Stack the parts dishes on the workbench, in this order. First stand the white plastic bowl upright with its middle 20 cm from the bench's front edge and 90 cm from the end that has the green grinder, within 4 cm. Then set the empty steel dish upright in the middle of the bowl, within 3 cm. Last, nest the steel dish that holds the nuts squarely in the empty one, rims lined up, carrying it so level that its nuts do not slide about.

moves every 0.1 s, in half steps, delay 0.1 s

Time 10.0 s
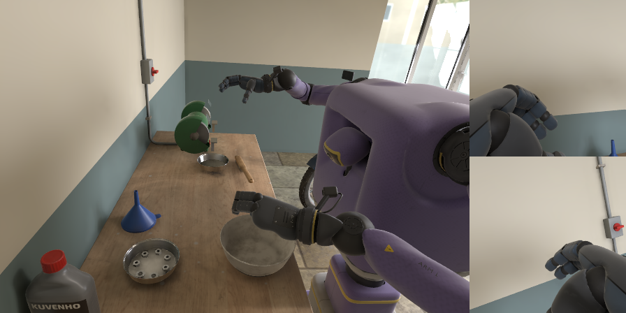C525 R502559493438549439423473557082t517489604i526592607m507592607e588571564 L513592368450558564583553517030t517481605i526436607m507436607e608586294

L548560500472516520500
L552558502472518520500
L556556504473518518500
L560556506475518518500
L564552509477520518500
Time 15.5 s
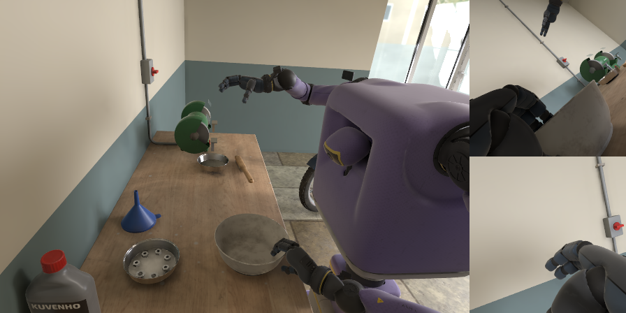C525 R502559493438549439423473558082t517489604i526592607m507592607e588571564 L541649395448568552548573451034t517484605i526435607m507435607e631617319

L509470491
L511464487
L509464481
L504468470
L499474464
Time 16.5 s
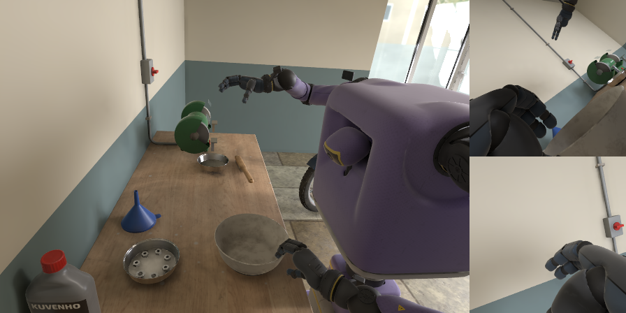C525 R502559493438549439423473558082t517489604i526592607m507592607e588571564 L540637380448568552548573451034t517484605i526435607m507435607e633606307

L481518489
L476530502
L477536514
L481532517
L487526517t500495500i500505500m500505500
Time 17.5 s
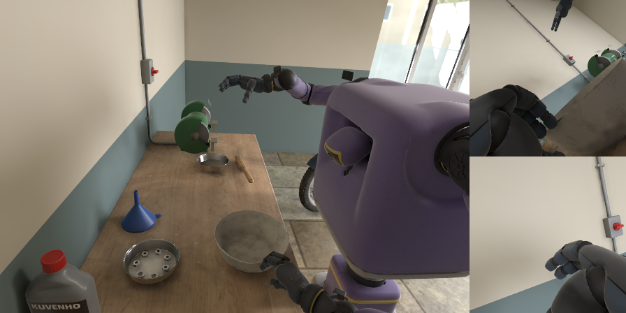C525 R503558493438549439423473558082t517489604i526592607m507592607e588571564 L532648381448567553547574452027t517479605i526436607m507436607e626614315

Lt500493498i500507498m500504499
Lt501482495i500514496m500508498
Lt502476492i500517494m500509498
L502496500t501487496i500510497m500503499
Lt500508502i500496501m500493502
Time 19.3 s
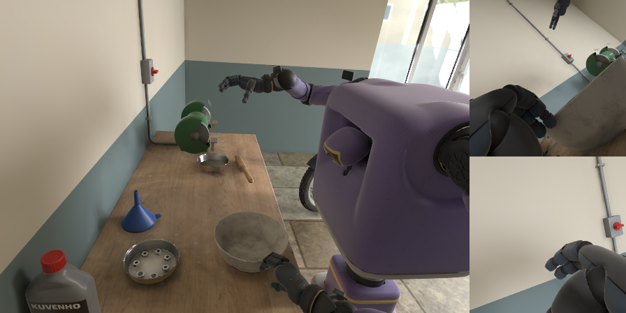C525 R502559493438549439423473558082t517489604i526592607m507592607e588571564 L532648381448568552548573451035t517485606i526435607m507435607e627614314

L513464493
L518466499
L521472510
L527478520
L530484528
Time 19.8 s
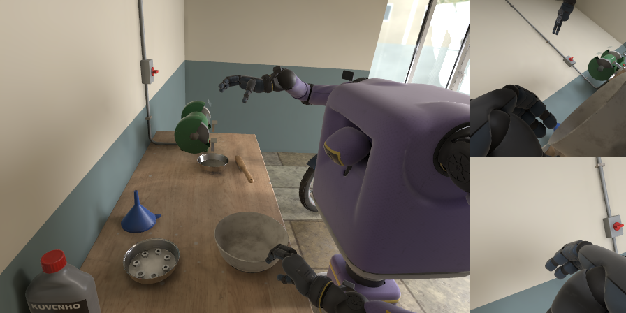C525 R502558493438549439423473558082t517489604i526592607m507592607e588571564 L535640380448568552548573451035t517485606i526435607m507435607e629609309

L530490534
L526494534
L517504535
L507516535
L494528530498500500500
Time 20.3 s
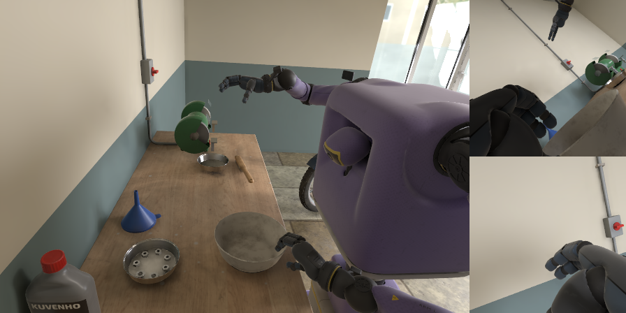C525 R502559493438549439423473558082t517489604i526592607m507592607e588571564 L542639389448568552548573452035t517485606i526435607m507435607e631610310

L486534525
L482534521
L485528517t500495500i500505500m500505500
L489520513
L493516508t500495500i500505500m500505500
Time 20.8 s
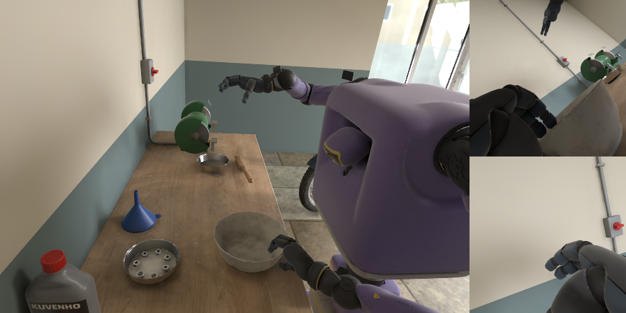C525 R502559493438549439423473558082t517489604i526592607m507592607e588571564 L538647396448569551548573451033t517484606i526436607m507436607e627616317

L498508504t500496500i500504500m500504500
Lt500497499i500503499m500502499
Lt501487497i500509497m500505499
Lt500497499i500503499m500502499
Lt500491498i500507498m500503499
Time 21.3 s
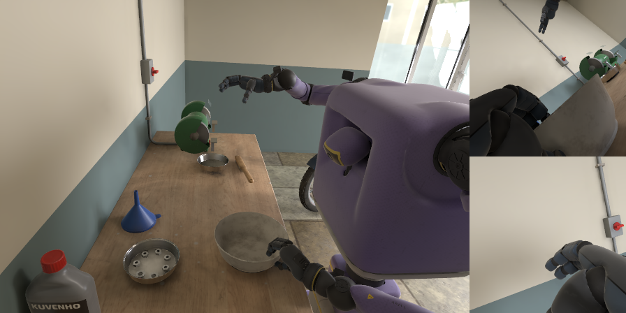C525 R502559493438549439423473558082t517489604i526592607m507592607e588571564 L537649397449569551548573451018t517477605i526443606m507443606e626618319

Lt499504501i500497501m500497501
Lt499500501i500502501m500502501
Lt500506501
Lt500504501i500504501m500504501
Li500504500m500504500
Li500505500m500505500
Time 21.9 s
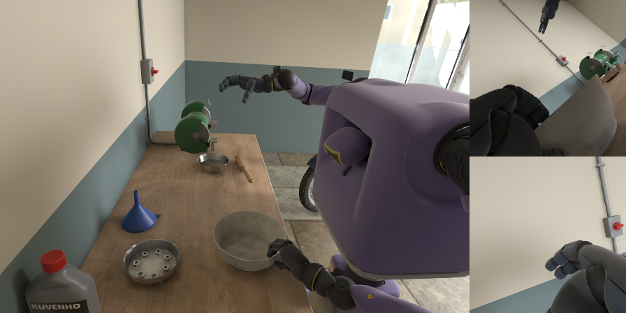C525 R502559493438549439423473558082t517489604i526592607m507592607e588571564 L537649397449569551548573451014t517477605i526447607m507447607e626618319

Li500505500m500505500
Li500505500m500505500
Li500505500m500505500
Lt501492498i500504498m500502499
Lt502481494i500509494m500504497
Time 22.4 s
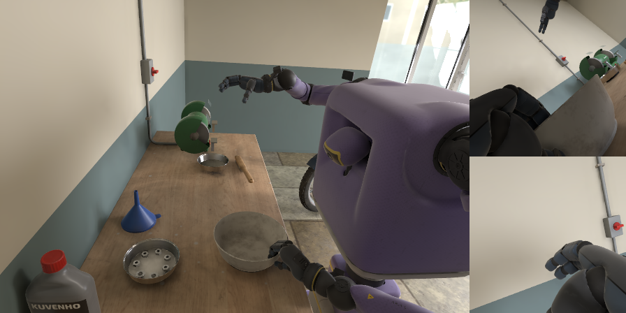C525 R502559493438549439423473558082t517489604i526592607m507592607e588571564 L537649397449569551548573451008t517477606i526454607m507454607e626618319

Lt503471488i500515489m500507495
Lt503472487i500517488m500508495
Li500519488m500510495
Lt503474488
hold
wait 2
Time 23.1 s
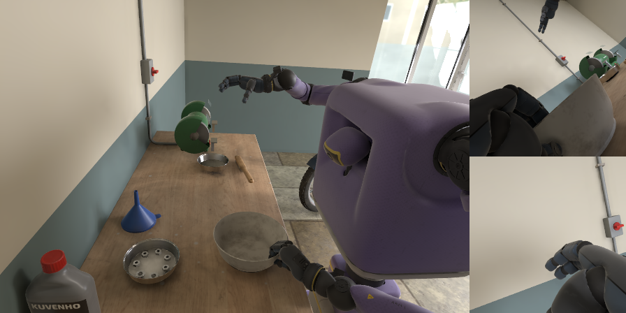C525 R502559493438549439423473558082t517489604i526592607m507592607e588571564 L537650397449569551548572451000t517470604i526455605m507455605e626618319

L498488504502500500500
L495476514
L490470527502500500500
L483470543
L478474559502500502500
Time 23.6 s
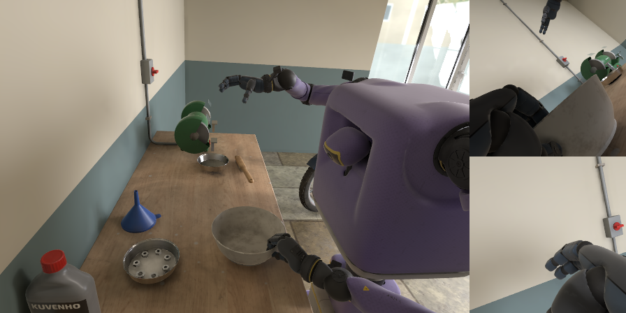C525 R502559493438549439423473558082t517489604i526592607m507592607e588571564 L535645402449569552548573451000t517470604i526455606m507455606e622617318

L473482570
L470494574502500500500
L470502574
L475508566
L480512555
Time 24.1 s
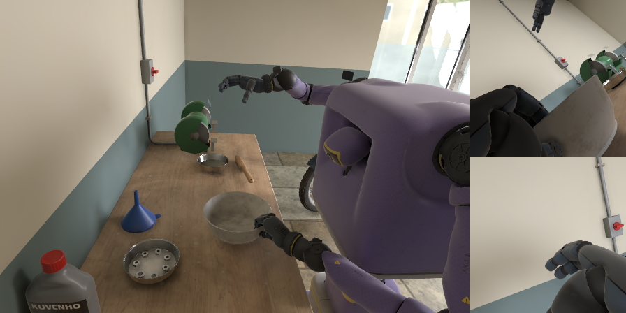C525 R502559493438549439423473558082t517489604i526592607m507592607e588571564 L527644421449568552548573452000t517470604i526455606m507455606e606621326

L487516537
L492516523
L497516514
L499512508i500520487m500511494
L500506502
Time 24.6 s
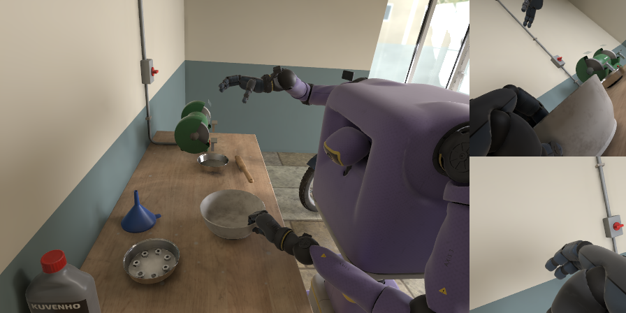C525 R502559493438549439423473558082t517489604i526592607m507592607e588571564 L524649429449568552548573452000t517470604i526455606m507455606e602625336

hold
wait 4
L502496496
hold
hold
hold
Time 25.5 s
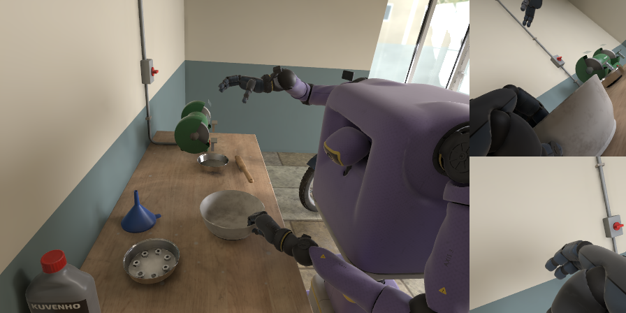C525 R502559493438549439423473558082t517489604i526592607m507592607e588571564 L524649429449568552548573452000t517470604i526455605m507455606e603626337

R501510510506506498500t500511501i500488500m500488500 Lt501487495i500511494m500506497
R498526522512512495500 Lt500499500i500499500m500499500
R496540532517518491500t500513501i500489500m500489500 Lt500502500i500498500m500498500
R495548540519522489500t500512500i500489500m500489500 Lt500504500i500496500m500496500
R495554544523524488500t500513500i500488500m500488500 Li500497500m500496500
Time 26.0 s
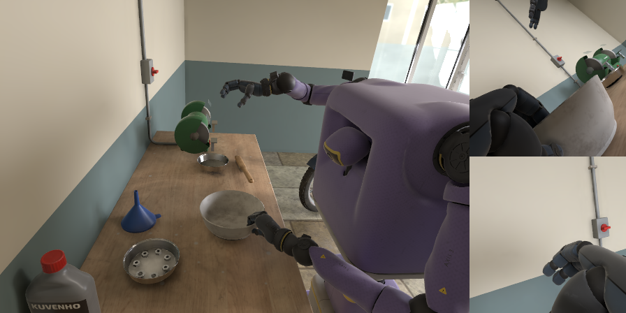C525 R501566499435557450427471563063t517501606i526580607m507580607e589571565 L524649429449568552548573452004t517472604i526453606m507453606e603626337

R497560546525524488500t500512500i500488500m500488500 L504496498t500500499i500500499m500500499
R501562544525522488500t500503500i500498500m500499500 L511486493t500511500i500486500m500486500
R505564544525522488500t501513498i500492498m500496499 L517474485t500510501i500485500m500486500
R507568545527520486500t500502500i500496500m500496500 L522460478i500486501m500486501e489476453
R509570545527518486500t499500500i500498500m500499500 L528452470t500504501e488468443
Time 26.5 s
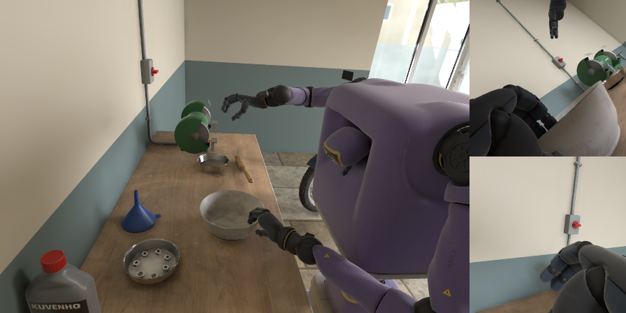C525 R501583513435573479438464570036t517516605i526568606m507568606e590574564 L526646427449568552548573452027t517482604i526439606m507439606e603625334

R511574545529518488500t500511498i500490498m500494499 L531446460498500500500t500502501
R513578545529518488500t500501500i500499500m500499500 L536444453498500498500
R515580543529516488500t501510498i500492498m500496499 L536442443496500496500
R517580541531516490500t500494501i500502501m500502501e502522494 L539442437496500496500
R519584542531514490500 L537442435496500496500
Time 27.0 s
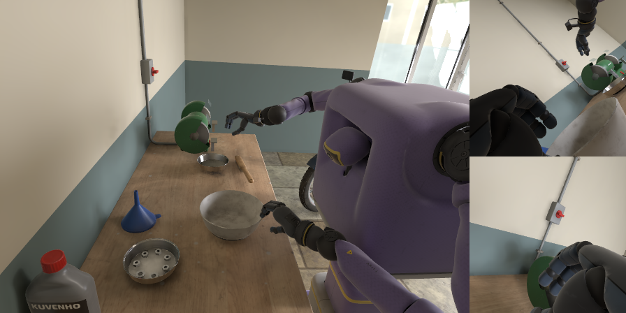C525 R504605526443582510444453568024t517522604i526562606m507562606e592579563 L535632414450571550550571450034t517485606i526435607m507435607e601613316

R521586542531512490500i500503501m500503501 L537446437494500496500
R523586540531512490500 L532454448
R523580538531510490500 L525464460496500498500
R520568532527508492500t500499500 L514478477
R516554523521506494500
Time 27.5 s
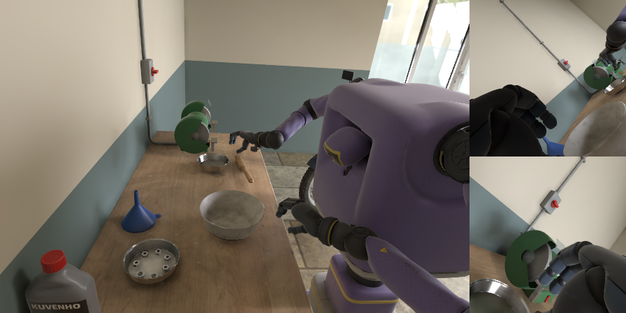C525 R509628538453579539446440558033t517516606i526565607m507565607e593587560 L542620400452574547552567447034t517485606i526435607m507435607e606596300

R511530513510504497500 L502498500
hold
hold
hold
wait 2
R502494498 L502500500
